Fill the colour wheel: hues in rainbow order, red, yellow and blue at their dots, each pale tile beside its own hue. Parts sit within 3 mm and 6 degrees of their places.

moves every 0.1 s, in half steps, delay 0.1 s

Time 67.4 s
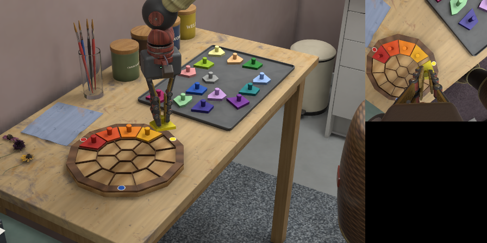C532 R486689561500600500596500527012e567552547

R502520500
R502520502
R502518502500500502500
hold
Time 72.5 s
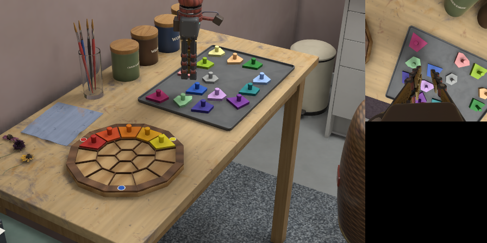C532 R505693636500600499505501600027e573560583

R536496629504434500500
R536496627504436500500
R535496621502438500500
R531496609502444500500
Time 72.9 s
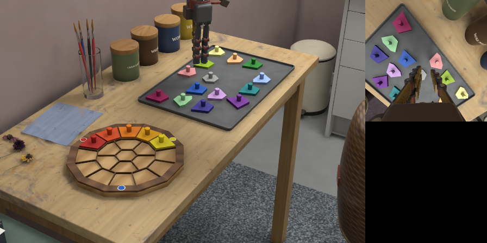C532 R512693662500600499461501592027e576568597

R527496593504452500500
R520496569504462500500
R515496550504472500500
R509500528502484500500
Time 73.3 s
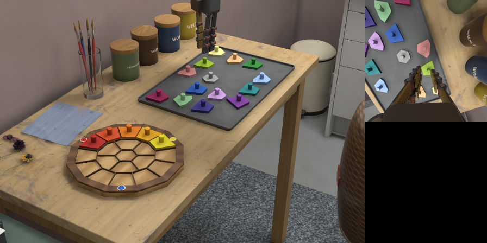C532 R517693680500600499434500575027e578576607

R504508512502492500500
R502514502
R502518498
R502520498
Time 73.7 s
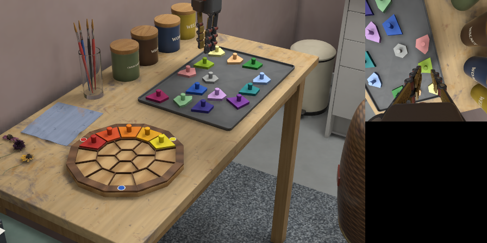C532 R518696683500600500430500572027e578579609

R502518498
R502510498
hold
hold
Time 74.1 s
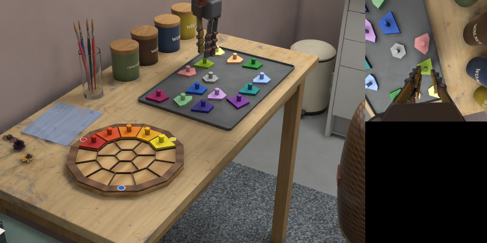C532 R518700683500600500430500572027e578581610

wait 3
R500496494
hold
R502494494
hold
